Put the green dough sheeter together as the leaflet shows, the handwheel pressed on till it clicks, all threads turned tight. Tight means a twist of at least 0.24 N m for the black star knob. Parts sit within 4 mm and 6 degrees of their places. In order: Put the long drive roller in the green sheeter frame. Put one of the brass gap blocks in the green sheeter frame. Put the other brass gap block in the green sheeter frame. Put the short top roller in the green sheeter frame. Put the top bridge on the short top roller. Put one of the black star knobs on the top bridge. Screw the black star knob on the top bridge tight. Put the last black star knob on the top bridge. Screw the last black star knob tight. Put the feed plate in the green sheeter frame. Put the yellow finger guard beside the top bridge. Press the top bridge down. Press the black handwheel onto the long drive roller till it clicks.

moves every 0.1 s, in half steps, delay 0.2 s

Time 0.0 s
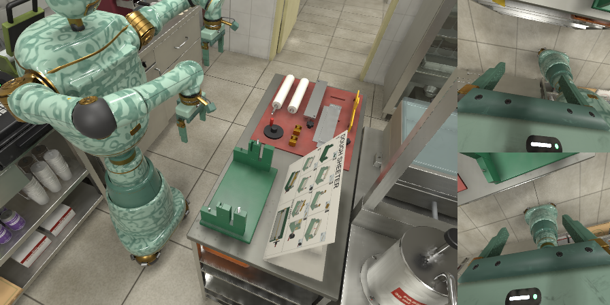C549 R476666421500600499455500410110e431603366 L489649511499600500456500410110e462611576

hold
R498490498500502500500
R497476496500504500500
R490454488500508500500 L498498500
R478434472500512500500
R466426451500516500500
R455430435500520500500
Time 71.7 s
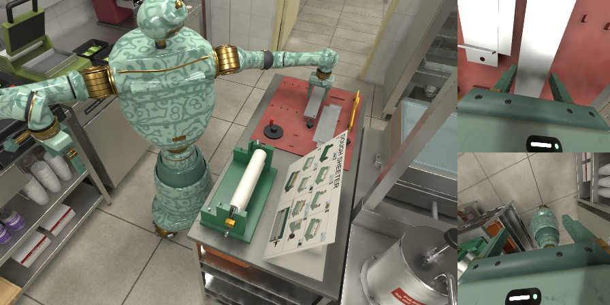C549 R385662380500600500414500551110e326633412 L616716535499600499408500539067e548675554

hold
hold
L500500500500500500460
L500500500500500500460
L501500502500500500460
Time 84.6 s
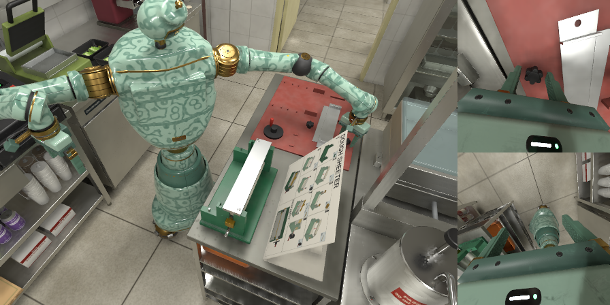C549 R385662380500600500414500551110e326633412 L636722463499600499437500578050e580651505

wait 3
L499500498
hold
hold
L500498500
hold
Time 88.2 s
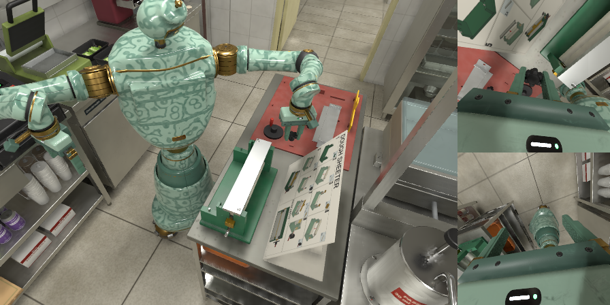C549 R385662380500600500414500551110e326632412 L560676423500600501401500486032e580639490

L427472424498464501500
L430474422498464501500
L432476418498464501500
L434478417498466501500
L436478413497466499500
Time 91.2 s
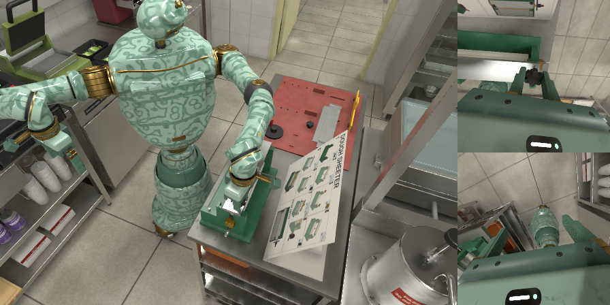C549 R385662380500600500414500551110e326633412 L514677356500600501448500415032e528630427

L498510501
L499508503
L501508502
L500508500
L500508500
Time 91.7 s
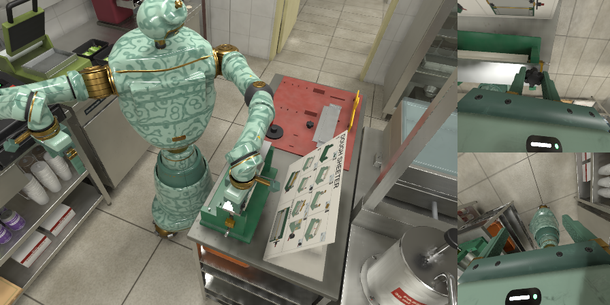C549 R385662380500600500414500551110e326633412 L514680356500600501448500415032e529632427

L500510500
L500500500
hold
hold
hold
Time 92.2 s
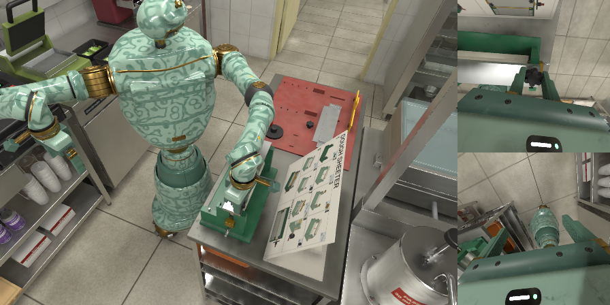C549 R385662380500600500414500551110e326633412 L514680356500600501448500415032e529633427

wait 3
L499502503
L499504503
L500504500501500502500
L500506500
hold
L499506503
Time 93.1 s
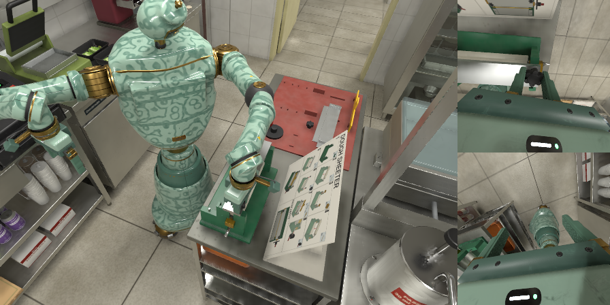C549 R385662380500600500414500551110e326633412 L514680356499600501448500415032e529633426

hold
L501506502500500500500
L502506499
L499506498
L498506501
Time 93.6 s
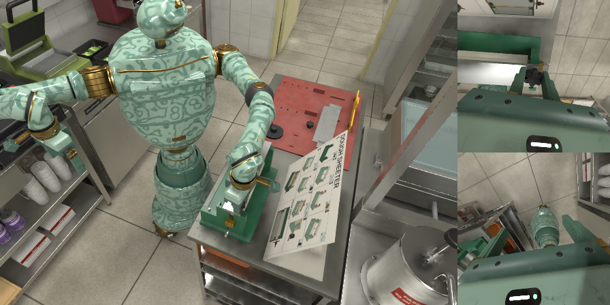C549 R385662380500600500414500551110e326633412 L514680356499600500448500415032e529633427

hold
L496506501
L497506502
L498506504
L499504503
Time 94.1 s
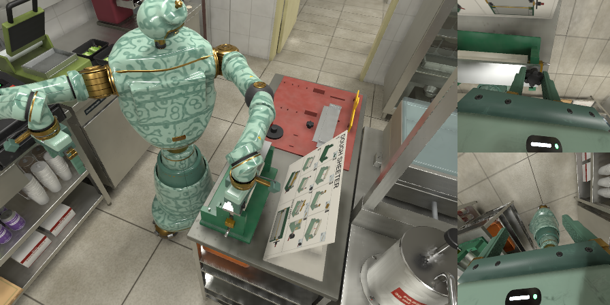C549 R385662380500600500414500551110e326633412 L514680356499600500448500415032e529633427

L501500502
L501502502
L501504502
L501506502
L501506502
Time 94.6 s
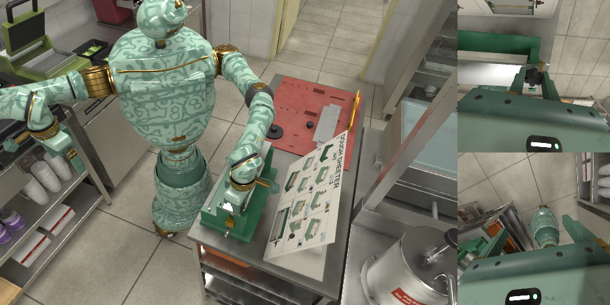C549 R385662380500600500414500551110e326633412 L514681356499600500448500415032e529633426

L501506502
L501508502499500498500
hold
L500508500
L500508500500500500500
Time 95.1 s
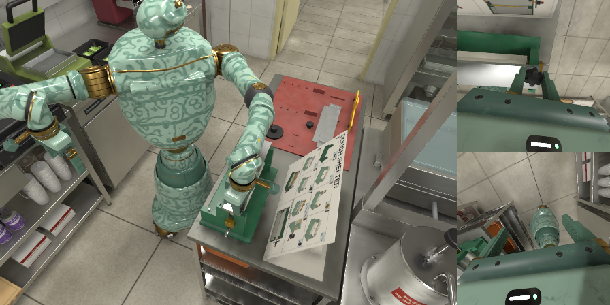C549 R385662380500600500414500551110e326633412 L514682356499600500448500415032e529634426

L500508500501500502500
L500506500
L500506500503500501500
L500500500500500500500
hold
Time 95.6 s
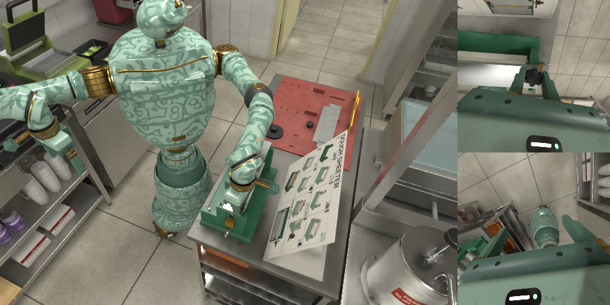C549 R385662380500600500414500551110e326633412 L514682356499600500448500415032e529634426

hold
hold
hold
L500500500500544500500
L500500500500586500500
